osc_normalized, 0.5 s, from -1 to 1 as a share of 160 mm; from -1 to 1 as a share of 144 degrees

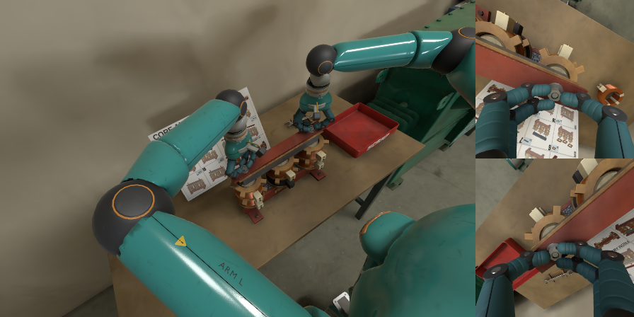R 513 -141 228, 1 -1 -100, 62 78 0, 7, tips 0 -14 129, 12 12 131, -12 8 130. L 516 126 228, 0 2 -100, -36 93 1, 8, tips 0 16 129, 12 -13 130, -12 -7 130. Base. Camera 153 271 755, 60 -22 -77, -52 -84 -16

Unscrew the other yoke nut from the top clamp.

[-0.002, 0.000, 0.002, -0.006, 0.005, 0.445, 1.00, 0.000, 0.000, 0.000, 0.000, 0.000, 0.000, 0.000, 0.000, 0.000, 0.005, 0.003, 0.007, 0.002, -0.005, 0.446, 1.00, 0.000, 0.000, 0.000, 0.000, 0.000, 0.000, 0.000, 0.000, 0.000, 0.000, 0.000, 0.000]
